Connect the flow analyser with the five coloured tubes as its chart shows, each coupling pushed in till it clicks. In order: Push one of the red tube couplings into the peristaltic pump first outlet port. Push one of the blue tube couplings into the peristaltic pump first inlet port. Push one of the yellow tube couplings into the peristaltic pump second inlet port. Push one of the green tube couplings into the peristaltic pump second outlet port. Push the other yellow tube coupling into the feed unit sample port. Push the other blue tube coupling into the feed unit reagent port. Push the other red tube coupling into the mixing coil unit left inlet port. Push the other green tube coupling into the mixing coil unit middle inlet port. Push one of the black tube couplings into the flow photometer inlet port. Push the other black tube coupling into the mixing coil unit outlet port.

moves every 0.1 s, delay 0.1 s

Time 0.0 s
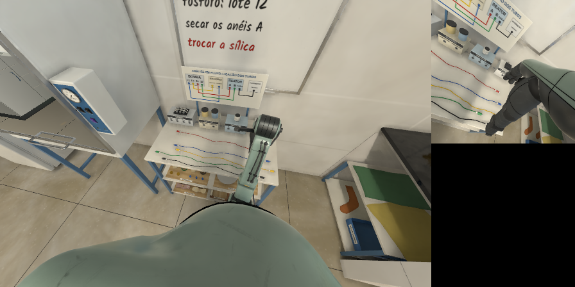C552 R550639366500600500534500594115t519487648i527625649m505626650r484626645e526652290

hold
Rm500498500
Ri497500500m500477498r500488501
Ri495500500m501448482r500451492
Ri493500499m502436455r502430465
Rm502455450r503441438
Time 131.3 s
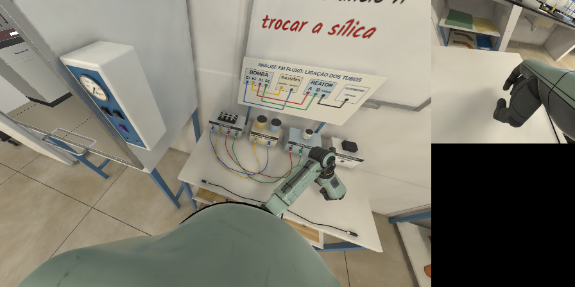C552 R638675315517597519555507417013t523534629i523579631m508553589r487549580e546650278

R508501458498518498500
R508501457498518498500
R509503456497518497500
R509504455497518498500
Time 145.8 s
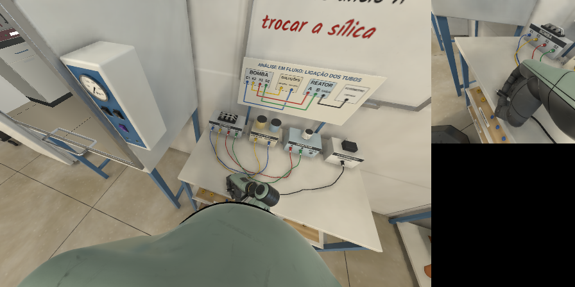C552 R521687321471595491472500596003t523539628i524569630m508553588r487548579e499664236

R500491501500502500500t502516493i503486492m500500496r500500497
R501479501500505501500t503524487i505479486m500500496r500500497
R508470503499510501500t503520489i503482488m500500496r500500497
R517466505499514501500t504520490i504481489m500500496r500501497
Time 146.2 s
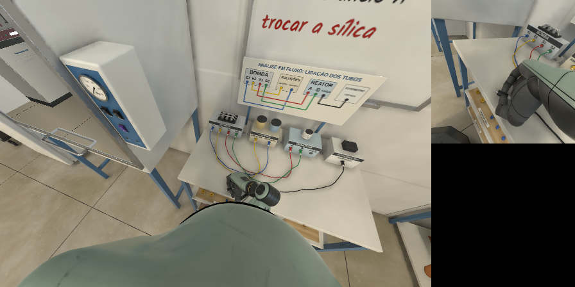C552 R521683321470595492475500597000t522542627i525567629m508553583r487548574e500664236

R527474508499516501500t504522488i504479487m500500496r500501497
R535485511498517501500t505525486i505477485m500500497r500501497
R537493512498517501500i505477484m500501497r500501497
R536498512498517500500r500501498
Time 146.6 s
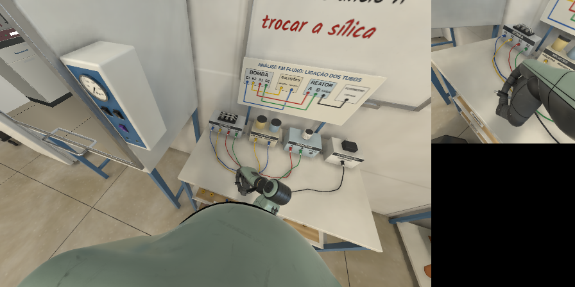C552 R533672324468595498500502600000t521542627i525567629m508553578r487549570e505664243

R535500511499518500500r500502499
R535500511499518500500
R533501510499517500500
R533501510499517500500
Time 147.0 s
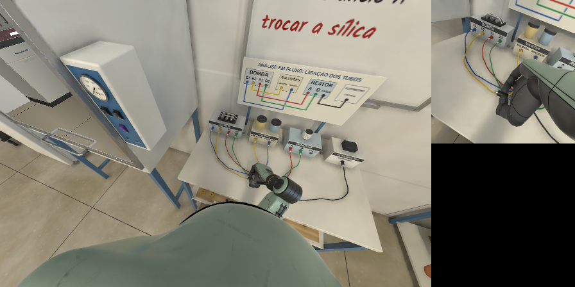C552 R548671330467594505526504596000t522542627i525567630m508554576r487551568e511664248

R532501510498518500500
R531501510498518500500
R531501510499518499500
R531501510499518499500
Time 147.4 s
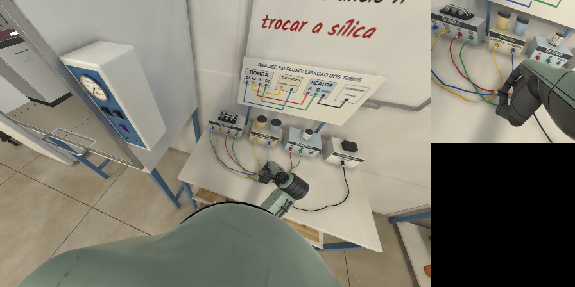C552 R563671334467594511551507586000t522542627i525567630m508554576r487551568e516663252

R530501510498517500500
R530500510498517500500
R530501510499518499500
R529501510499518499500
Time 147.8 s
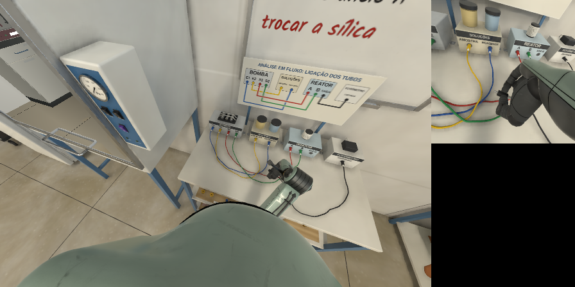C552 R577671339470594518572510568000t522542627i525567630m508554576r487551568e521662257

R529500510499517500500
R530500510498517500500
R531501510498518500500
R531501511499518500500
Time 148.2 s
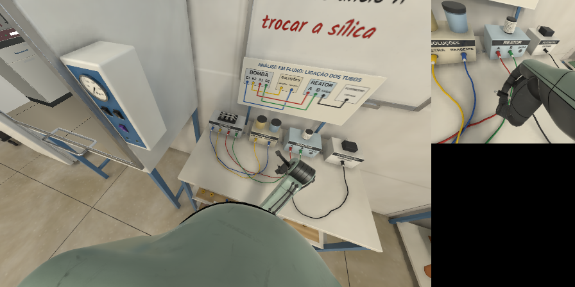C552 R591671344475594523588512546000t522542627i525567630m508554576r487551568e527660263

R530500511499517499500
R530500511498517499500
R532501511498518500500
R533501511498518500500
